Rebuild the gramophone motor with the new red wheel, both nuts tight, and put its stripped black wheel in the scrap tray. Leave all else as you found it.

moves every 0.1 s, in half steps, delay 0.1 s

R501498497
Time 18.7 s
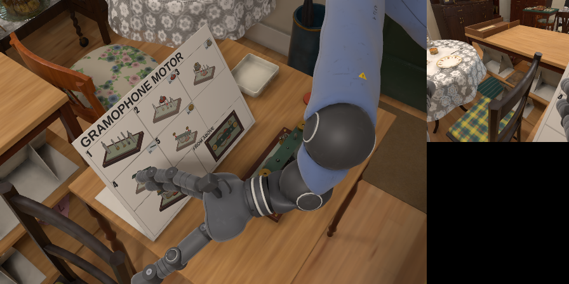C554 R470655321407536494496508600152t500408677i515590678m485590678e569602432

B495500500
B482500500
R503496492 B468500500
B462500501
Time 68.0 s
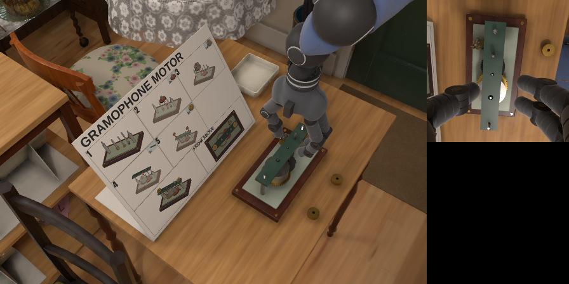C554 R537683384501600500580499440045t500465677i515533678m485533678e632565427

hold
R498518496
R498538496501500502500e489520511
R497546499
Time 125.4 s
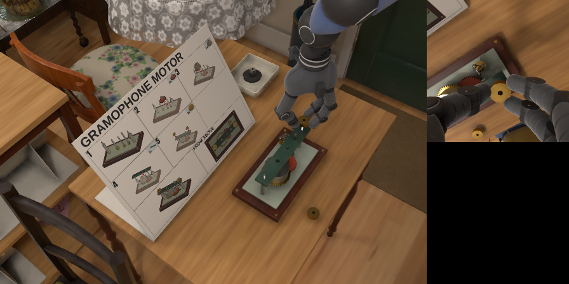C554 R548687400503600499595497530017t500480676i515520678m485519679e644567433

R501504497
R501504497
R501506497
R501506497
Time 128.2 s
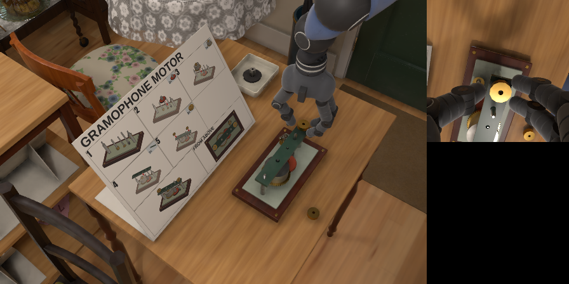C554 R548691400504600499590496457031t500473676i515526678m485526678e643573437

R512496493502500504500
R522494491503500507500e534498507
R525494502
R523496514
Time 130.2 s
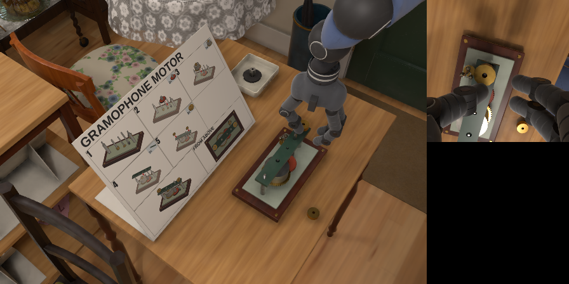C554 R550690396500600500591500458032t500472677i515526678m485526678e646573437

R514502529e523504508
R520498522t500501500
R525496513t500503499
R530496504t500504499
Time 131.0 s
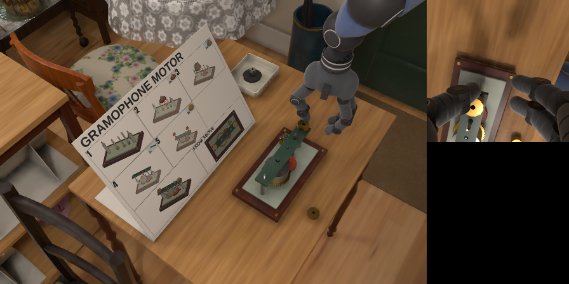C554 R560691401500600501590500456036t500468677i515526678m485526678e657574439

R493498457t500505499
R484496463e477494492
R477496473t500497501e475494491
R474496481t500495502e473498494
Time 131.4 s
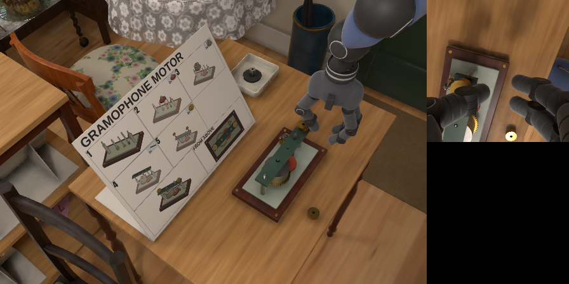C554 R558690394500600501590500457025t500479675i515526678m485526678e651572437

R470496491t500493502
R468496503t500492502
R471496514t500490503
R479500527t500489503
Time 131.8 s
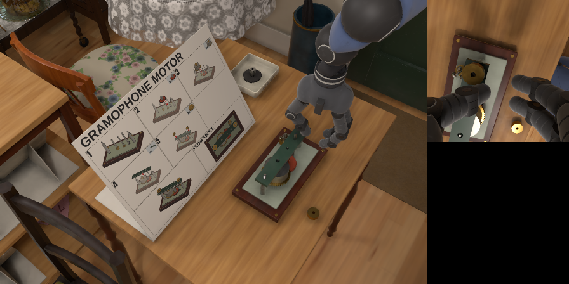C554 R552690393500600500591500458025t500479674i515526678m485526678e646571436

R493504534t500489503
R505506533t500493502
R514504527
R519500520t500501500
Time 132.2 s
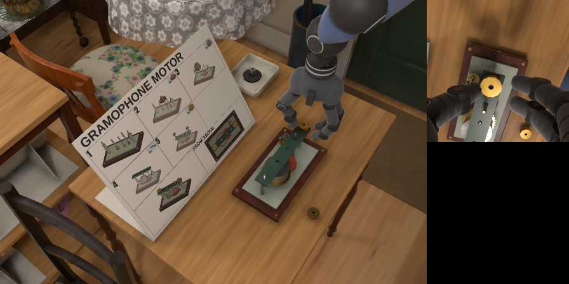C554 R551691400500600500591500458037t500466678i515526678m485526678e649574438

R525496513t500503500e528502505
R530496504t500504499e530500504
R529496492t500505499e527502506
R526498480t500506498e519502503
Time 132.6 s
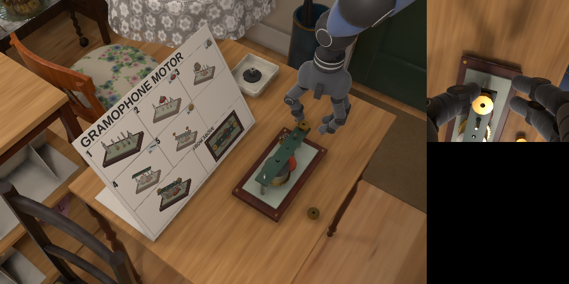C554 R557691403500600500590500457038t500466678i515526678m485526678e655573439

R517498469t500508498
R507498460t500509498
R494498457
R484496457t500503499
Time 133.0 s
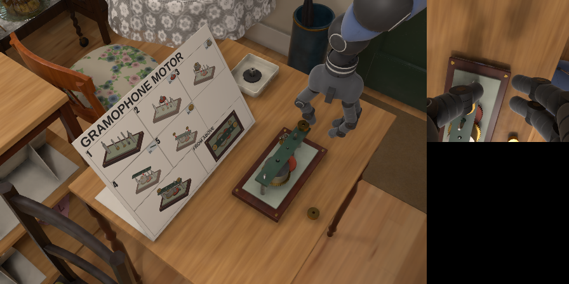C554 R560691398500600501590500456028t500476676i515526678m485526678e655572438

R477496471t500498500
R472496481t500496501
R471494493t500495501
R468494503t500493502
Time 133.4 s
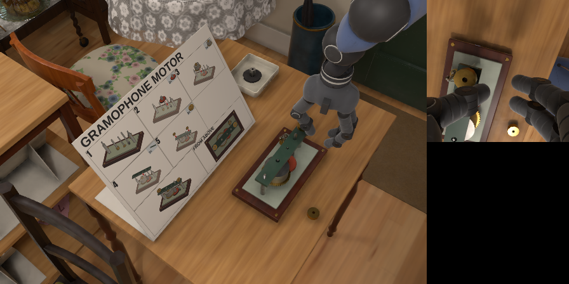C554 R555690392500600500590500457025t500479675i515526678m485526678e648572437

R472496516t500492503
R481500526t500490503e496504502
R494506531t500490503e507504506
R505508533t500492502
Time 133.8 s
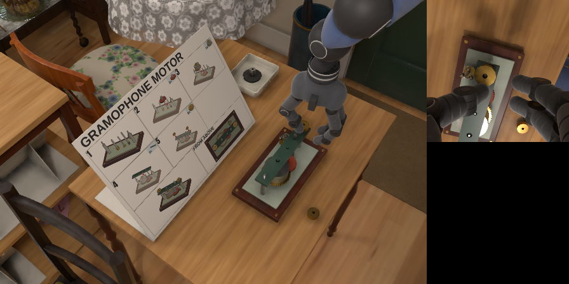C554 R550690396500600500591500458030t500473676i515526678m485526678e647572436

R514508529
R520502522
R525496513t500502500
R530496504t500504500
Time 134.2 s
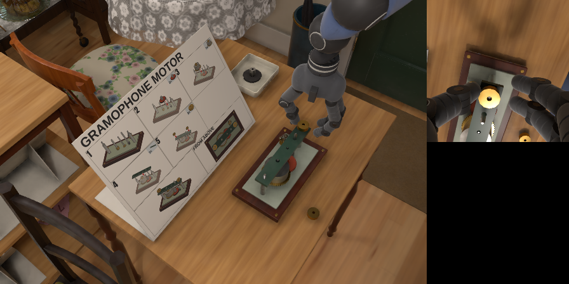C554 R553691402500600500591500457037t500466678i515526678m485526678e652574439

R531498491t500505500
R526498480t500507499
R518498471t500508498
R508498462t500509498e496494495
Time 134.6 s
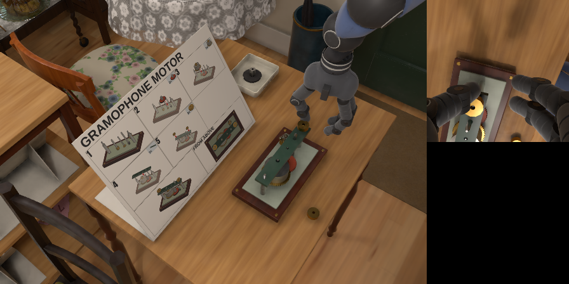C554 R560691401500600501590500456036t500468678i515526678m485526678e657574440

R493496457
R483496461
R477498473t500497501
R472496481t500495501
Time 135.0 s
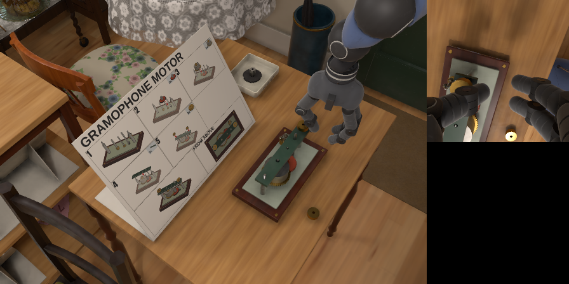C554 R558691394500600501590500457025t500479675i515526678m485526678e651572437

R468494492t500494501
R468494503t500492501
R472496516t500490502
R479500527t500488503
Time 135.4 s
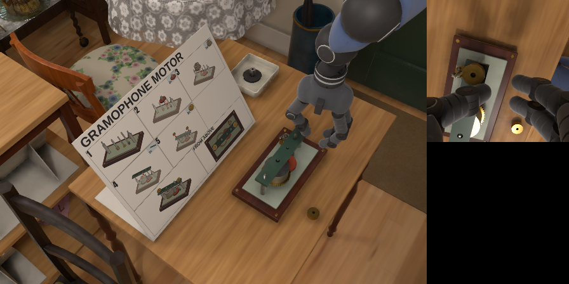C554 R552690393500600500591500458024t500480674i515526678m485526678e646572436

R492506532t500487504
R501510532t500490503e509508507
R494510522
R482502510t500500501
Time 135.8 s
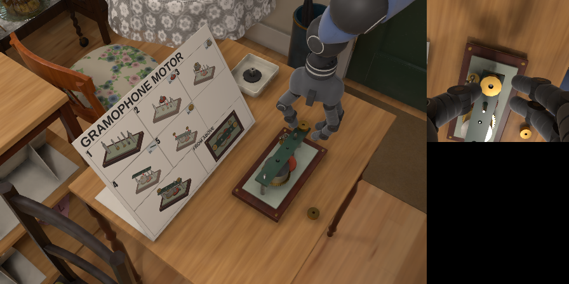C554 R550691400500600500591500458038t500466678i515526678m485526678e647573437

R485498500t500505499
R495498498t500506499
hold
Rt500503499
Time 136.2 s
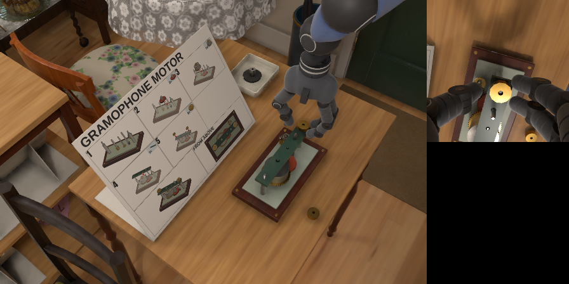C554 R548692401500600500591500457033t500470677i515526678m485526678e646573437

hold
R505494502
R514492507
R527492508
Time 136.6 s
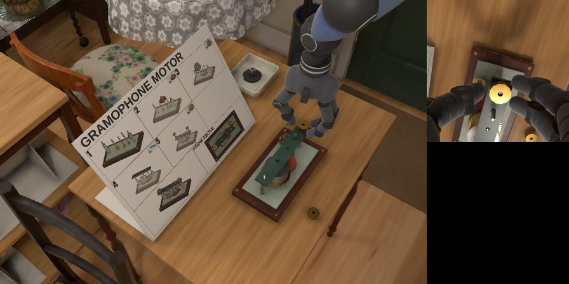C554 R549691402500600500590500457031t500472677i515526678m485526678e648573437

R537496504
R537498499
R533498495
R528498484t500504499e523500503
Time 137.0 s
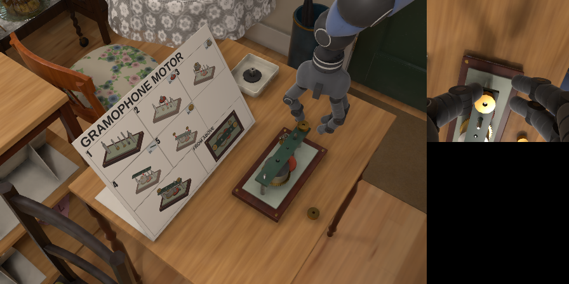C554 R556691403500600500590501457035t500469677i515526678m485526678e655574439

R521498473t500505499e513496499
R512498467
R502498464t500504499
R490498461t500501500
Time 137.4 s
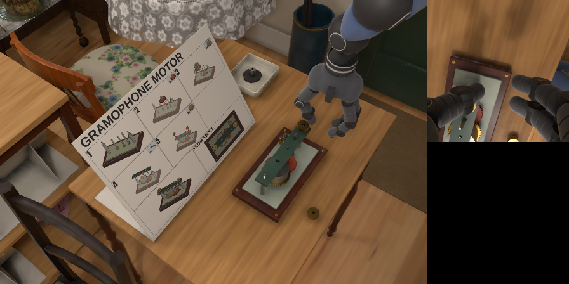C554 R560691399500600501590500456029t500475676i515526678m485526678e656573438

R484496468t500498501
R477494477t500496501
R473492483t500495502
R469492494t500494502
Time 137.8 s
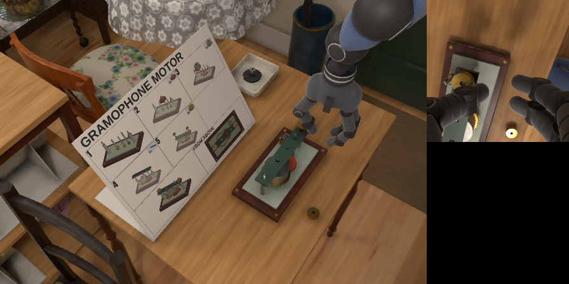C554 R557690393500600500590500457025t500478675i515526678m485526678e650572437

R467492503t500492502
R473494518t500490502e491500499
R483500527t500490502e499502503
R494506531t500491502
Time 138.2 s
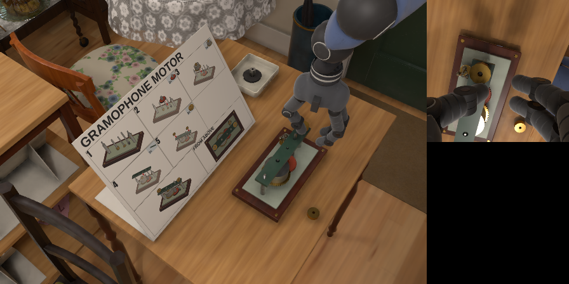C554 R551689395500600500591500458030t500474676i515526678m485526678e647571436

R499508529
R493508518
R483504507500494500500t500500501
R485500500500460500500t500504500
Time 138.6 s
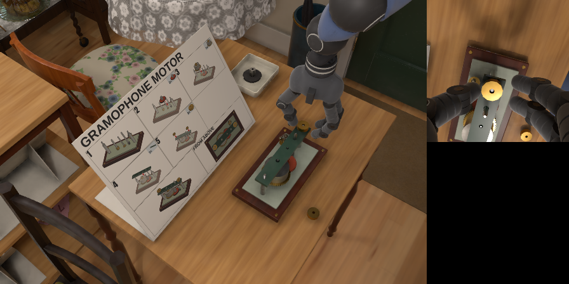C554 R549691400500600500591500458037t500467678i515526678m485526678e646573437

R495498498502426499500t500505499e496488491
R501496497503410501500t500505499
R501496497500410500500t500503499e503488492
R501498497500440500500
